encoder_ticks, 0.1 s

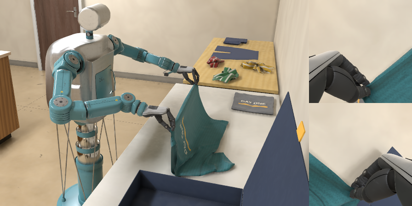R joints 48 64 -54 114 4 -46 72, 589 -308 236, 58 1 -82, 82 1 58, 0, tips 16 36 126, 22 50 126, 8 50 127. L joints 39 63 -44 116 5 -47 68, 581 321 235, 58 1 -82, -82 -1 -58, 0, tips 15 -35 125, 22 -48 125, 2 -48 125. Torso joints 345. Base. Camera 886 -1567 890, -26 88 -39, 96 29 1
2591,2771,1438,3347,2099,1522,2862,0,16,36,126,22,50,126,8,50,127,2496,2764,1548,3363,2105,1510,2818,0,15,-35,125,22,-48,125,2,-48,125,345,0,0,2048

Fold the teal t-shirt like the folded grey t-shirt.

2548,2790,1441,3377,2063,1516,2891,0,19,71,110,18,30,116,5,37,120,2443,2784,1557,3392,2064,1510,2855,0,18,-66,111,18,-28,115,5,-40,120,345,0,0,2048
